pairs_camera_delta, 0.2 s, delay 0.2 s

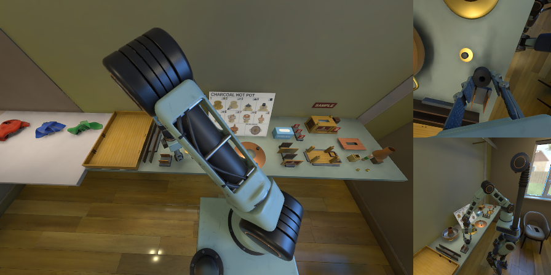R -161 98 771, -1 58 81, 47 72 -51, 46. Base. Camera 1493, 0 -58 -81

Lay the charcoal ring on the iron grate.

position x=+44 y=-34 z=-21 rotation rx=+0.1 ry=-4.9 rz=-7.4 grip=-5 | base forward=+0 left=+0 turn_left=+0.0
